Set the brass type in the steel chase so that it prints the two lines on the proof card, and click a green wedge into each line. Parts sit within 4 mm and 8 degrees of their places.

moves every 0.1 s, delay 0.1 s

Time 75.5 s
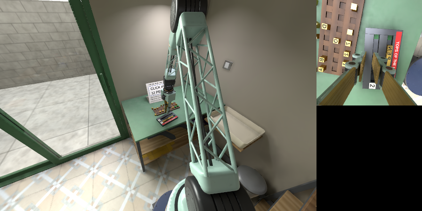C540 R517683449501600499549499413019e525499387

R460505520501505501500
R472508514501503501500
R485506507
hold
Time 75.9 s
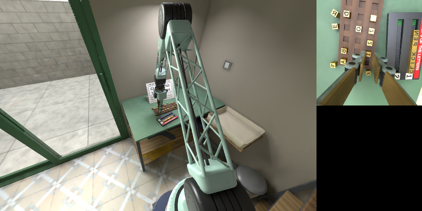C540 R504686455502600499545498411019e517504389

hold
hold
R500505500
R500508500
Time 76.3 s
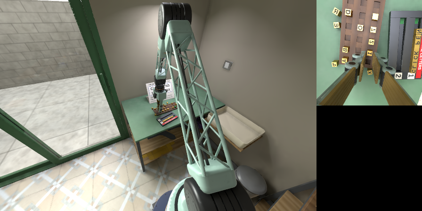C540 R503686456500600500545500411019e516505390

R500509500
R500506500
R500505500
R500503500500500500481
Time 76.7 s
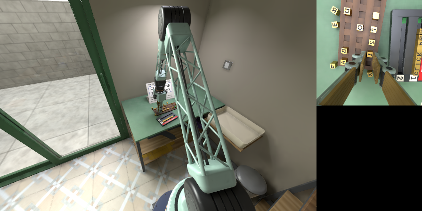C540 R503689456500600500545500411019e516506391

hold
hold
hold
hold
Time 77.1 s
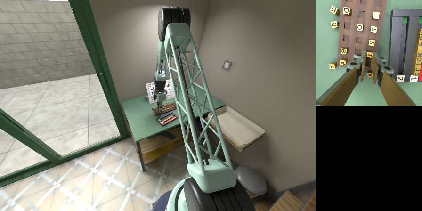C540 R503690456500600500545500411013e516507392

hold
R500499500
R500495500
R500490499
R500484499
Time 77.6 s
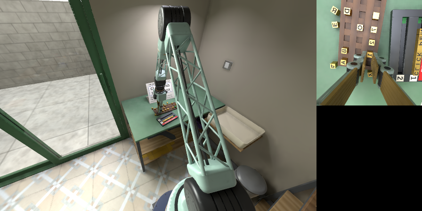C540 R504688456500600500545500411013e516506391

R500482500500501500500
R501486498499508500500
R502493496499517500500
R502496493500527500500
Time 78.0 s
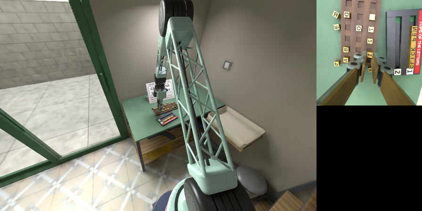C540 R504682455500600500537500407013e517502388

R502496490500535500500
R503497489500538500500
R503498490499538500500
R503499489499538500500
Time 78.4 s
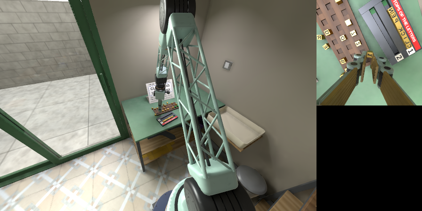C540 R505680450500600500477500403013e518498385

R503500489499539500500
R503500489499539500500
R503500490499538500500
R503499490499539500500
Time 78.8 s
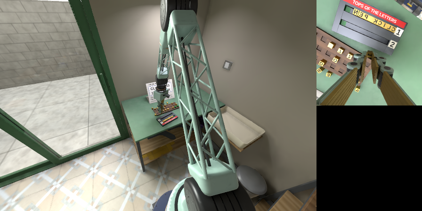C540 R506680446500600500431500428013e519497384

R503500489500539500500
R503500489500539499500
R503500490499539499500
R502500489499539500500
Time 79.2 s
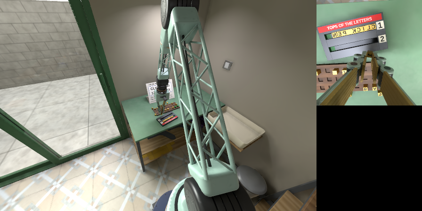C540 R508680441500600500402500481013e519494382

R502500490499539500500
R503500490500539500500
R503502489500538500500
R503503489500538500500
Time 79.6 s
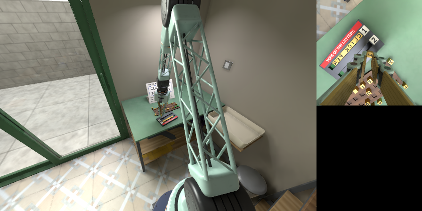C540 R509681437500600500409500540013e519493380

R503505490499536500500
R502505493499528500500
R501506495499519500500
R501509497500509500500
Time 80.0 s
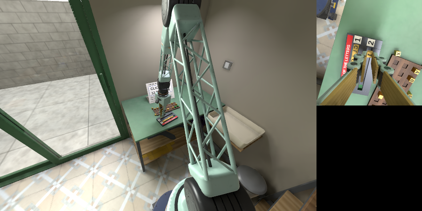C540 R510683433500600500440500580013e520493381

R501510499
R500505500500500500500
hold
R500500500
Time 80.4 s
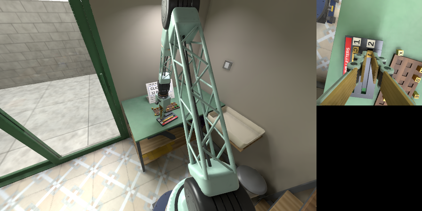C540 R510686432500600500442500581013e520495382

hold
R500500500500501500500
hold
R500501500
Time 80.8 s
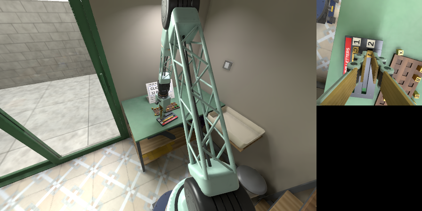C540 R510686432500600500443500582013e520495382

R500504500
R500505500
R499505500
R499505500
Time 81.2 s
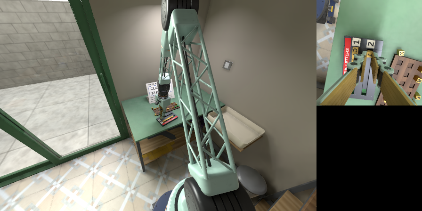C540 R510687432500600500443500582013e519496383

R499505500501500500500
R499505499
R498503499500500500510
R498502499500500500506
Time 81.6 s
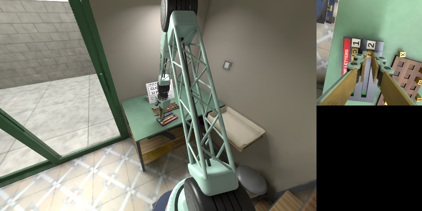C540 R510690432500600500443500582013e519497384

hold
R499500500
hold
hold
R500495500
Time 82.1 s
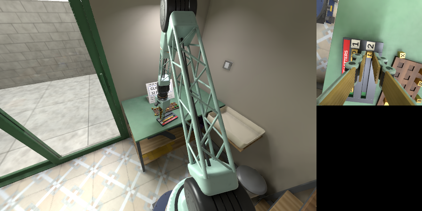C540 R509690432500600500443500582019e518497384

R500490501
R501486509500501500500
R501486519500503500500
R502492529499505500500
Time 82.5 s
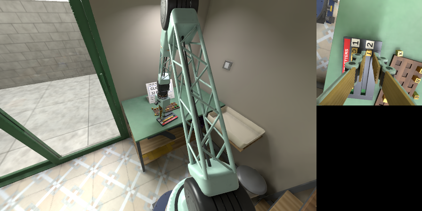C540 R509686434500600501443499582019e519495383

R502498537499506500500
R503501541500506500500
R503501539501505500500
R502504533501505500500
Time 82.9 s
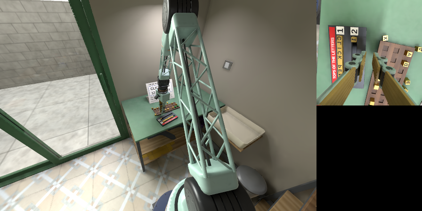C540 R510684448500600499450501587019e521500387

R502508524
R501506512502501500500
hold
hold
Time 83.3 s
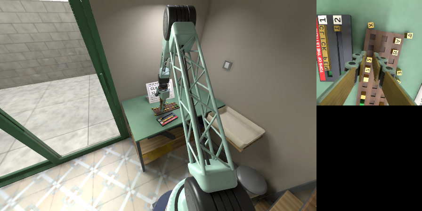C540 R511686459500600498454502589019e522506392

hold
hold
hold
hold
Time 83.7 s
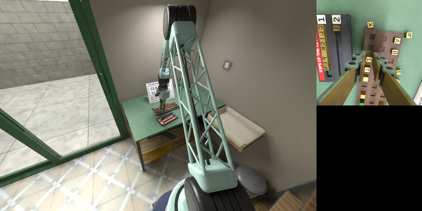C540 R511686459500600500454500589019e522505391

R499501499
hold
hold
hold
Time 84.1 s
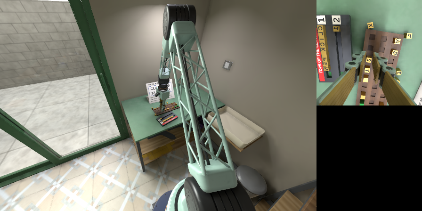C540 R511686459500600500454500589019e521505391

R500504500500501500500
R499508499
R499509500
R499506500
R500504500
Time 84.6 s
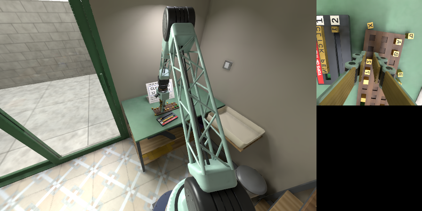C540 R510689459500600500455500589019e521507393

R500502500500500500481
R500501500
hold
hold
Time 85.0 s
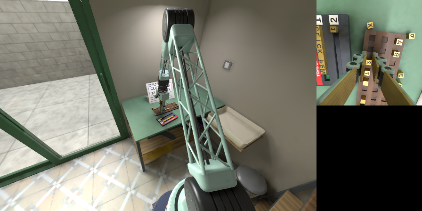C540 R510690459500600500455500589013e521508393

R500499500
R500495500
R500490500
R500484500
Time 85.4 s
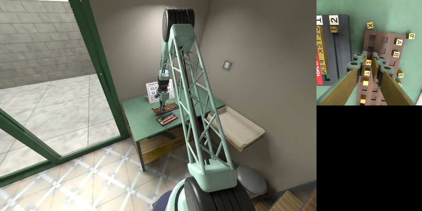C540 R510688459500600500455500589013e521506392

R500482500500499500500
R501486498500492500500
R501493495500483500500
R501497493499474500500
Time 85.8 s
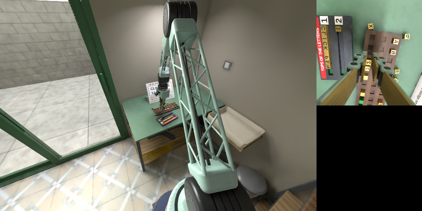C540 R510682458500600501450499587013e522502389

R500496491499466500500
R501496490499462500500
R501498489500461500500
R501499490500460500500
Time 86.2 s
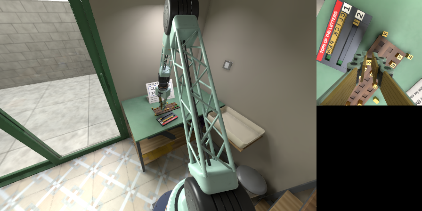C540 R511680455500600500415500553013e522500387

R501499490500460500500
R501500489499460500500
R501500490499460500500
R501500490499461500500
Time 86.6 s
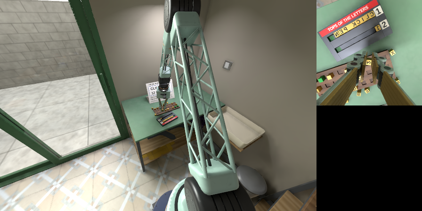C540 R511680449500600500401500486013e522497385

R501500489500461500500
R501500490500460500500
R501499489500459500500
R501500489500460500500
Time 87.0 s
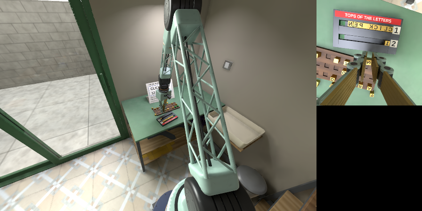C540 R512680445500600500423500437013e522496384

R501500490500460500500
R501500490499460500500
R501501489499460500500
R501502489500460500500
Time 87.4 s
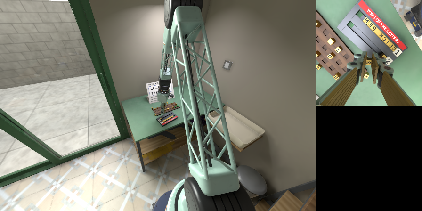C540 R512680440500600500482500402013e522494382

R501503490500461500500
R501504490500462500500
R501505491500468500500
R501505493500476500500
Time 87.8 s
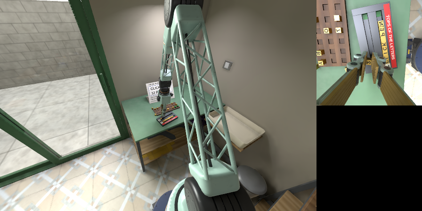C540 R513682436500600500535500406013e522493381

R501506497500485500500
R500509499
R500509500
R500504500500500500500
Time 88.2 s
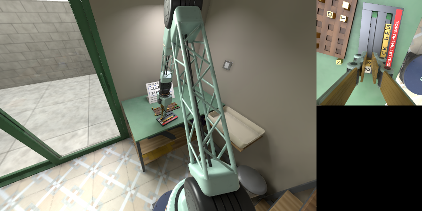C540 R513685434500600500557500418013e522494382

hold
hold
hold
R500501500
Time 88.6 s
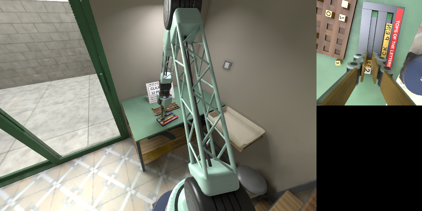C540 R513686434500600500557500418013e522495383

R501503501
R501505501
R500505501
R500505500
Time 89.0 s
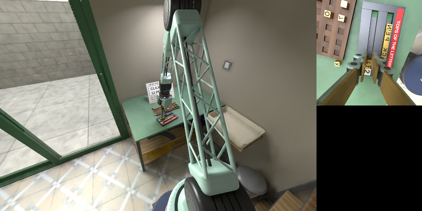C540 R513687434500600500557500418013e522496384

R500505499
R499505499
R497503498500499500510
R498502498500499500506
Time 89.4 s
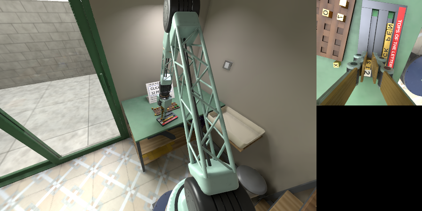C540 R513690434500600500557500418013e521498385

hold
hold
hold
hold
R500495500
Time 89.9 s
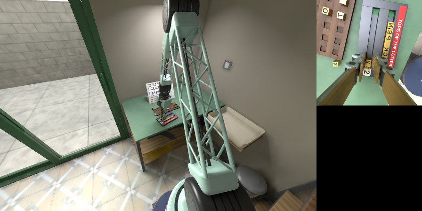C540 R512690434500600500558500418019e521498385

R501490502
R505486511500502500500
R511486523500503500500
R518490537500504500500
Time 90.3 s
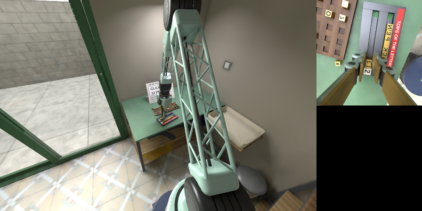C540 R513686436500600500557500418019e522496384

R523497547500506500500
R526501552500507500500
R525502550500506500500
R520505541501505499500
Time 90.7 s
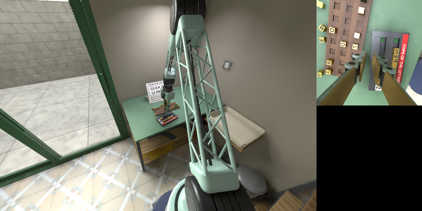C540 R523683455499600499550499413019e530501389

R514509529502504499500
R507506515
R503502505
hold
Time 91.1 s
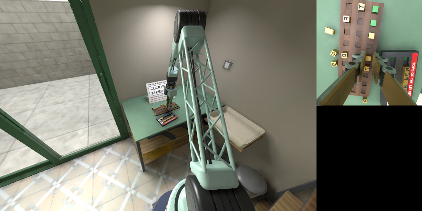C540 R529686468499600498544498410019e534509395

hold
R500504500
R500508501
R501509501
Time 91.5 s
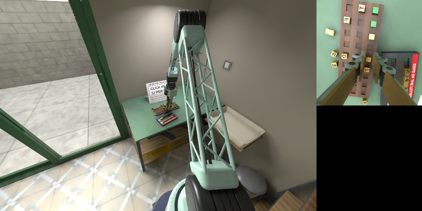C540 R529686468500600500545500410019e534509396

R500507500
R500504500
R500503500
hold
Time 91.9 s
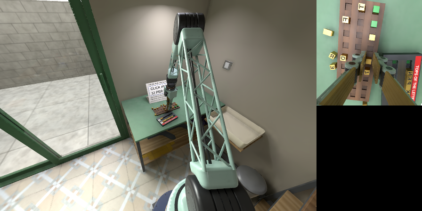C540 R529690468500600500545500411019e534511397

R500500500500500500481
hold
hold
hold
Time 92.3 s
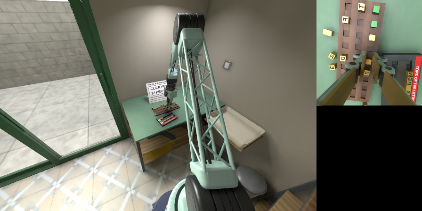C540 R529690468500600500545500411014e534511397

hold
hold
R500497500
R500493500
R500487500
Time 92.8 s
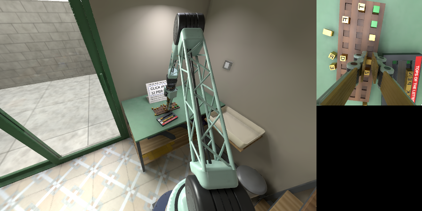C540 R529689468500600500545500411013e534511397

R500482500
R497481494500499500500
R493484485500498500500
R488491472500496500500
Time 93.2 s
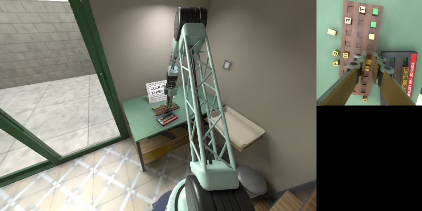C540 R529682467500600500545500411013e534506393

R483496460499495500500
R480499453499494500500
R479500452498494500500
R481503457498494500500
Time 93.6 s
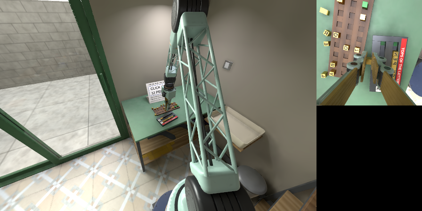C540 R522680451500600502552502414013e529497385

R486509468498496500500
R492514480497497501500
R497514492
R500509499
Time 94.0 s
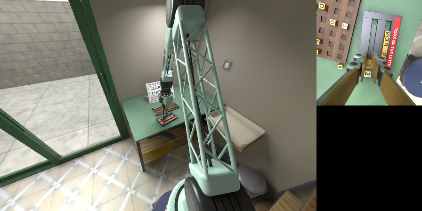C540 R516683436500600501557501418013e524494382

hold
hold
hold
hold
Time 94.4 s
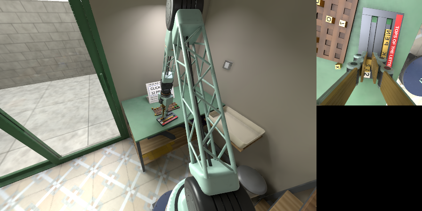C540 R516686436500600500558500418013e524496384

R500501500
R500503500
R500505500
R500506500
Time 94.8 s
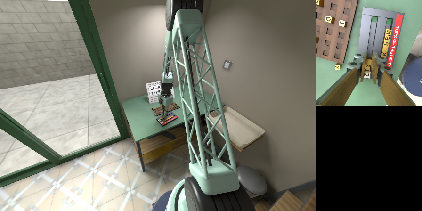C540 R516687436500600500558500418013e524496384

R500505500
R500505500
R499505499
R498504499
